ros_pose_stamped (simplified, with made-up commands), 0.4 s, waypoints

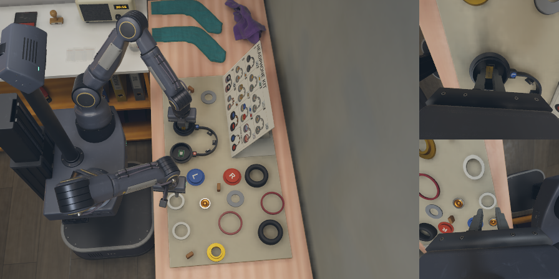R 363 -220 143, 0 0 -100, -99 15 0, 28. L 421 116 34, 2 4 -100, 99 -14 1, 15. Base. Camera 441 -787 1706, 4 44 -90, 100 -8 1
right_pose: {position: {x: 0.3626, y: -0.2203, z: 0.1427}, orientation: {x: 0.651, y: -0.759, z: 0.001, w: 0.001}}
right_gripper: {position: 0.0276}
left_pose: {position: {x: 0.4210, y: 0.1155, z: 0.0342}, orientation: {x: -0.755, y: -0.655, z: -0.020, w: 0.009}}
left_gripper: {position: 0.0149}
base: {forward: 0.0000, left: 0.0000, turn_left: 0.000}

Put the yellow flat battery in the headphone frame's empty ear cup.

right_pose: {position: {x: 0.3624, y: -0.2203, z: 0.1428}, orientation: {x: 0.651, y: -0.759, z: 0.001, w: 0.001}}
left_pose: {position: {x: 0.4211, y: 0.1153, z: 0.0295}, orientation: {x: -0.755, y: -0.655, z: -0.020, w: 0.009}}
left_gripper: {position: 0.0299}
base: {forward: 0.0001, left: 0.0000, turn_left: 0.000}
